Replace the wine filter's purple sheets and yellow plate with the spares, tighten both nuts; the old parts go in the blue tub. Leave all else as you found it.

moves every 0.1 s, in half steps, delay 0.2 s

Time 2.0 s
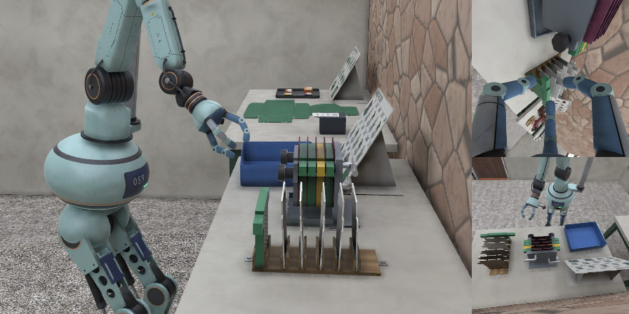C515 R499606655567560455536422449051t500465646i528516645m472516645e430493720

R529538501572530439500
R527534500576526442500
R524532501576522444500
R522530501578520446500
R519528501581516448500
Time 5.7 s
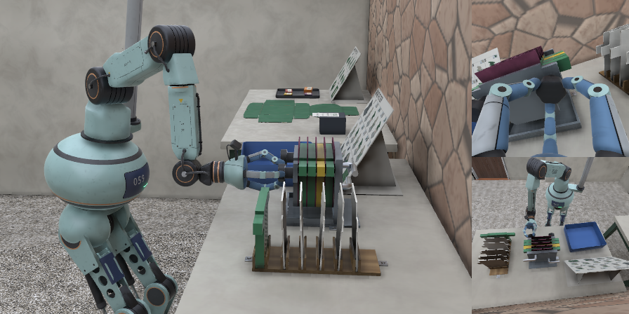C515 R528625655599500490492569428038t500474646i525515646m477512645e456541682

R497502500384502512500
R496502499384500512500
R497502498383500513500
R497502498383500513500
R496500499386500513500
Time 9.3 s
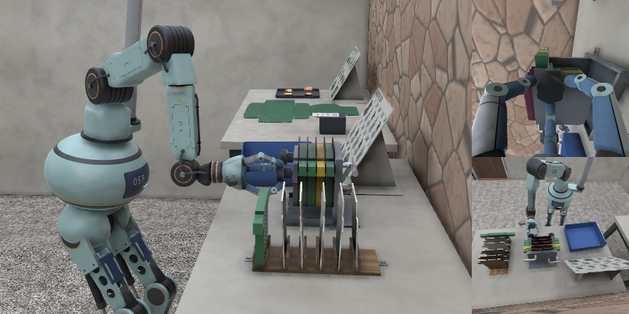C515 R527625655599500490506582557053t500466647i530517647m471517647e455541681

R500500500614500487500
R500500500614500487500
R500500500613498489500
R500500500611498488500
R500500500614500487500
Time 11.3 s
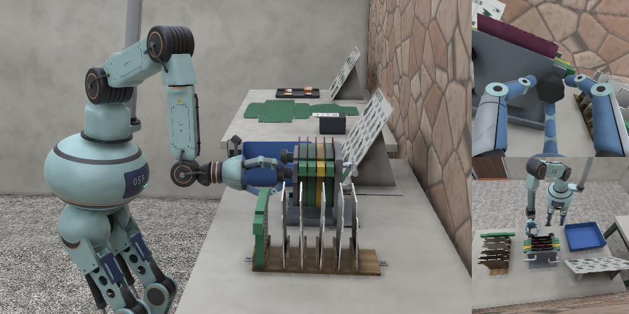C515 R527625655599500489490536407053t500466647i530517647m471517647e455541681

R500500500503500500500t500505500i495497500m504498500
Rt500499500i500500501m499500500
Rt500508497i489494495m509494496
Rt500518492i477487488m521488489
Rt500523489i472484483m527484484
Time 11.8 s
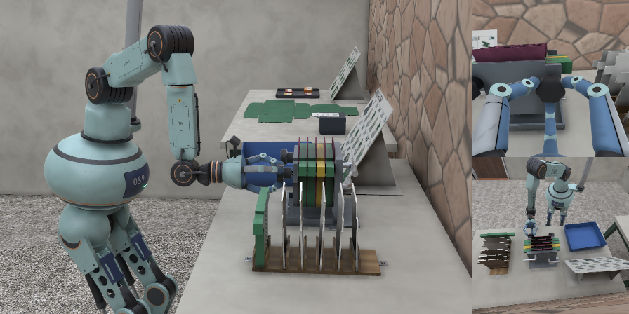C515 R526625655599500489491553416042t500471647i525515647m475514646e455541681

Rt500522490i473484484m526485486
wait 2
R500500500452500504500m525486486
R498500499403500510500
R498500499387500511500
R498500499387500511500
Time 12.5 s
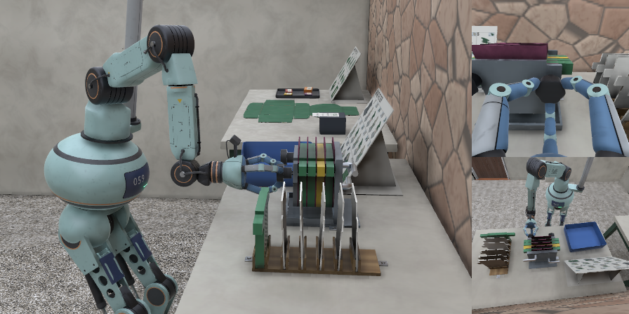C515 R527625655599500489490540409038t500473645i524514646m477513645e455541681

R498500499387502511500
R498500499384502512500
R500500500386500513500
R498500499386500513500
R498500499387502511500
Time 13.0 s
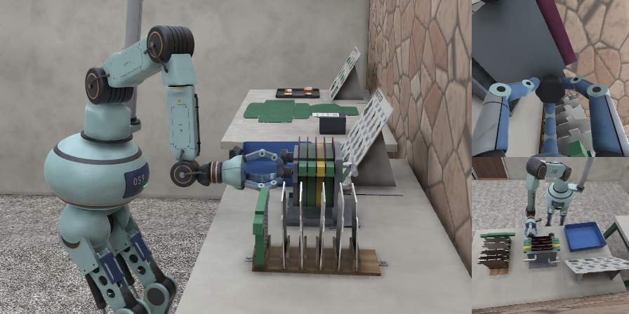C515 R526625655599500489492438422038t500473645i524514646m477513645e455541681

R498500499384502512500
R498500499386500513500
R498500499386500513500
R498500499387502511500
R500500500384502512500
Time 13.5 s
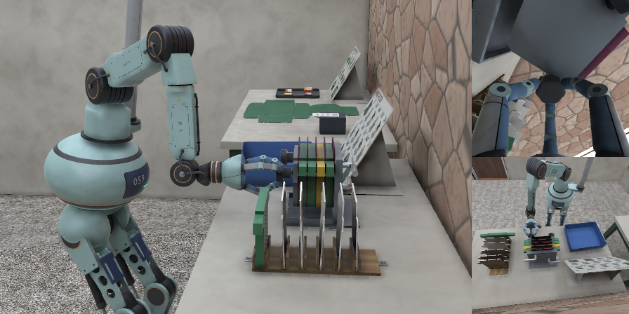C515 R526625655599500490503405530038t500473645i524514646m477513645e455541681

R498500499384500512500
R498500499384500512500
R498500499384502512500i474482484m526487486
R499500502384502512500
R499500502386502513500
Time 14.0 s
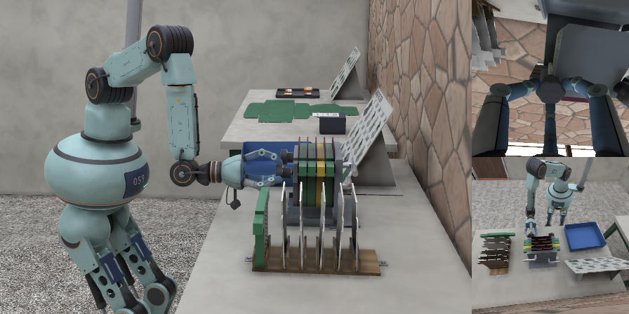C515 R526625655599500490510483598038t500473645i523514646m477513645e455541681

R498500499387500511500
R498500499384500512500
R498500499393502510500t500516494i479487489m520489490
R498500499434502506500t500505498i493495497m507496497
R500500500476500502500t500499500i501500500m499500500
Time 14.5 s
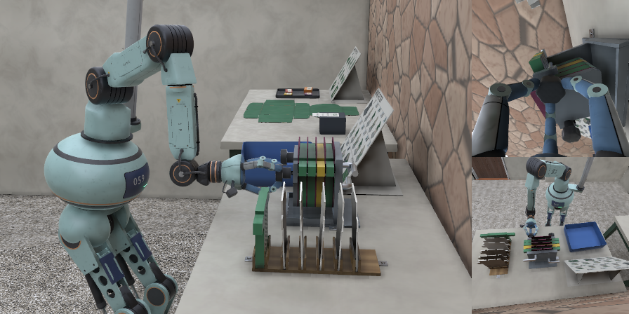C515 R526625655599500490507573568038t500473645i524514646m477513645e455540681

R500500500t500497500i503501500m498502500
Rt500495500i504502500m497503500
Rt500492500i507503500m494504500
Rt500494501m494504501
Ri504502501
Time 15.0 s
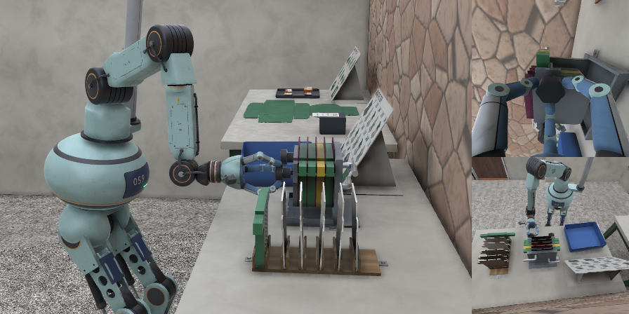C515 R526625655599500490505590544045t500470645i526516646m474515645e455541681

R500500500504500501500m498501501
R494500501518500499500
R487500500538500496500
R482500501562500494500
R476500502582500491500
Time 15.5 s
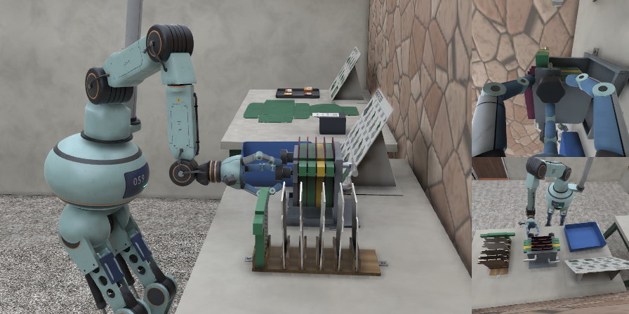C515 R525625655599500490505587549058t500464646i532519647m468519646e455540681

R473500503593500489500
R472500504598498488500
R479500512602498491500
R486500519603498489500
R494500528603500489500
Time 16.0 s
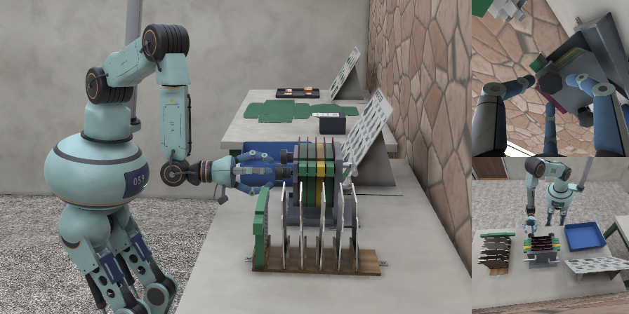C515 R519625656599500489510527596058t500464646i532519647m468518647e452540679

R501502533603498489500
R502500534603498489500
R502500534603500489500
R502500534603500489500
R502500534603498489500
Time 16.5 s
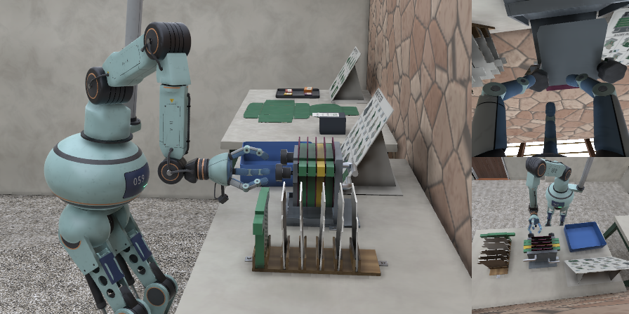C515 R517625664599500490508434575058t500464646i532519647m468518647e453539681

R502500534601498488500
R502500534601498488500
R502500534603498489500
R503500532603500489500
R505500531603500489500
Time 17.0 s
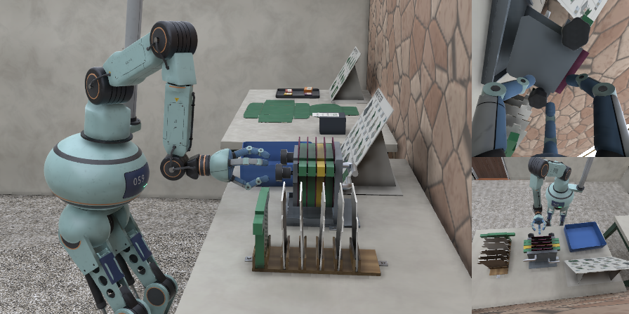C515 R518625673599500489498401486058t500464646i532519647m468518647e458538685

R507500530603498489500
R506500532603498489500
R505500531603500489500
R507500530603500489500
R507502530603498489500
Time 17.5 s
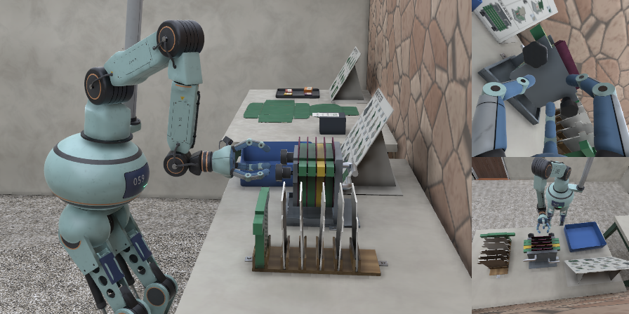C515 R519625683599500489490466406058t500464646i532519647m468518647e463538690

R507502530601498488500
R506500529600500489500
R506500529594500490500
R504500525582500491500
R504500518560500492500
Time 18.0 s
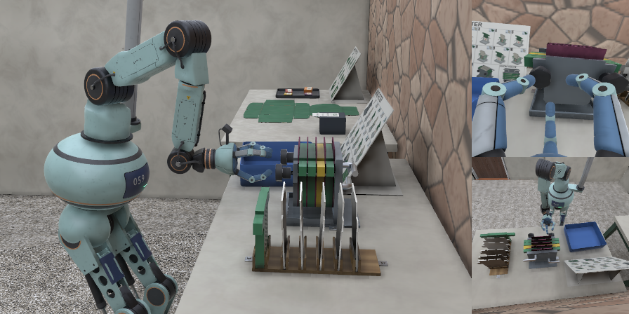C515 R521625690599500490491551415058t500464646i532519647m468518647e466538695

R503500512541500495500
R501500506520500497500
R500500500506500499500
hold
hold
